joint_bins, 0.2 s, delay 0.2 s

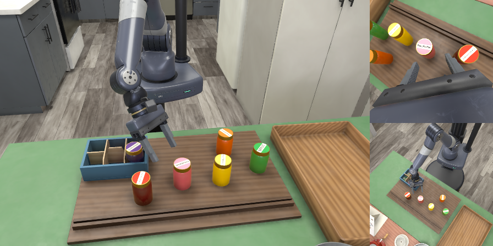R joints 28 43 94 54 37 78, 552 -142 130, 49 29 -82, 51 -86 0, 70. Torso joints 496. Base. Camera 1136 -314 662, -75 31 -58, 38 93 0

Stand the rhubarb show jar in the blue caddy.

121 131 122 124 127 137 162 128 128 128 128
